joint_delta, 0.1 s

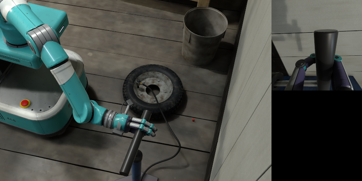R joints 33 74 60 -27 -61 46, 706 -279 581, 100 -1 -2, 2 1 100, 0, tips 0 6 118, 10 7 123, -10 7 123. Torso joints 181. Camera 807 -729 1482, -18 54 -82, 95 32 0

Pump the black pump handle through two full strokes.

R499532474513485503501t500494502i500495499m500494499 T499
